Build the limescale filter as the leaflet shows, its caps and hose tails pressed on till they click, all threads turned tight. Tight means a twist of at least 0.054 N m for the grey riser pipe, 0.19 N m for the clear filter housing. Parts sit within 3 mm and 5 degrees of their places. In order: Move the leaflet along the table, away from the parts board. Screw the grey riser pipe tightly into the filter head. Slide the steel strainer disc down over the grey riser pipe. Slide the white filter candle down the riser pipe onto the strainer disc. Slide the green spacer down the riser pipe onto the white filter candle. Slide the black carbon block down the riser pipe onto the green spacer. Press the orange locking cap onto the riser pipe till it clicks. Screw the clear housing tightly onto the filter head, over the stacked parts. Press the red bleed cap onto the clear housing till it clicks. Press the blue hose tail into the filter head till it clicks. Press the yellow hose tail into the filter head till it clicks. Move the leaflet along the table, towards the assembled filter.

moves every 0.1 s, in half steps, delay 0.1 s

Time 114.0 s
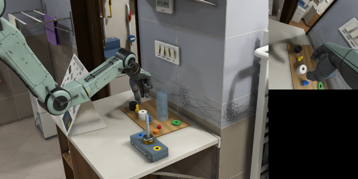C522 R498653598513599494537501593053t520519649i530591650m508591650r487548580e418614518

R501536496
hold
hold
hold
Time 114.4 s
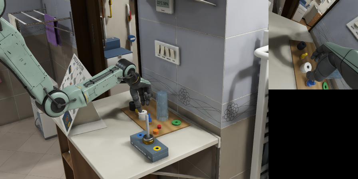C522 R498664597516599494535500594052t520520649i530591650m508592650r487548580e417615517

hold
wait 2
R500516500
R500532500
R499536502
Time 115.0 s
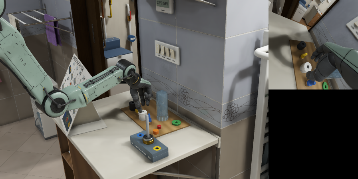C522 R498665597516599494535500594052t520520649i530591650m508592650r487548580e417615517

R499530502
R500522500
R500516500
hold
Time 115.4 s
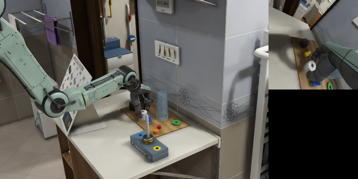C522 R498672598516599494535500594052t520520649i530591650m508592650r487548580e416615517

hold
hold
Rt500504500i500496500m500496500
Rt500505500i500495500m500495500
Ri500495500m500495500
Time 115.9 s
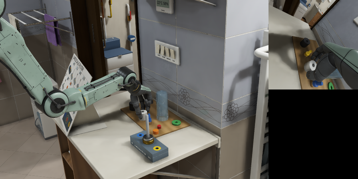C522 R498673598516599494535500594048t520522649i530589650m508590650r487548580e416615517

Rt499504500i500495500m500495500
Rt499504500i500495500m500495500
Rt500504500i500495500m500495500
Rt500505500i500495500m500495500
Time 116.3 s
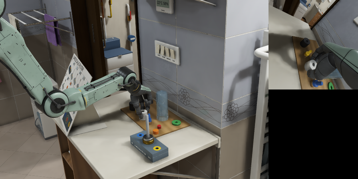C522 R498673598516599494535500594037t519527649i530582650m508584650r487548580e416615517

Rt500500499i500499500m500495500
Rm500495500
Rt500505499i500497499m500499499r500500499
Rt501511499i500495499m500499499r500500497
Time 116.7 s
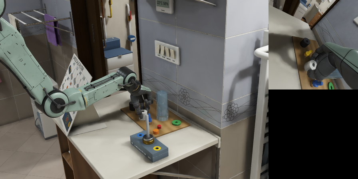C522 R498673598516599494535500594035t519526648i530581650m508579650r487548580e416615517

Rr500500496
Rm500497499r500500496
Rt501509498i499494498m500496498r500500496
Rr500500497
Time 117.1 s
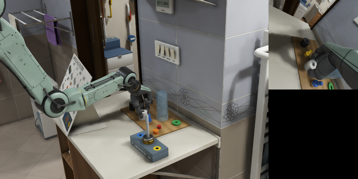C522 R498673597516599494535500594032t520529649i531581650m508580650r487548575e416615517

Rt501510498i499494499r500500497
Rr500501497
R500494500t501511498r500501497
R498486499m500496499r500501497
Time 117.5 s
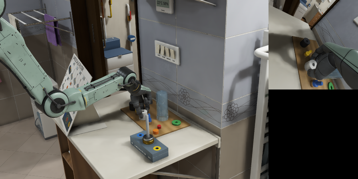C522 R498673598516599494535500594032t519529649i531580650m508580649r487549571e416615517

R499468497i499493498r500501497
R501446498t501511498
R501422498r500502499
R499404497t501512497r499502499
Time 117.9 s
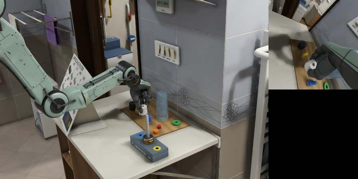C522 R498666597516599495535499594032t519529649i531580650m508580649r487550568e416615517

R502396487t501513497i499493498m500495498
R504398469498502499500
R505410446497504501500i499492498
R505428424499506502500
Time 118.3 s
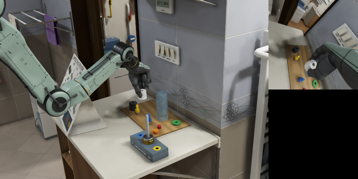C522 R499644594517598495536499593032t519529648i531580650m508580649r486552567e418614517

R506448408499508502500
R506466396499508502500
R507476392499508502500
R507482392499508502500
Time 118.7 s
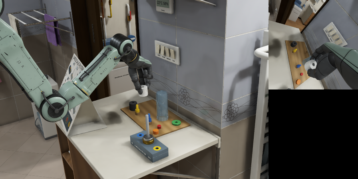C522 R500631572516599494541499591032t519529648i531580650m508580649r486552567e418616511

R510482391497508501500
R508484390497508501500
R507486392497510501500
R506492393499510502500
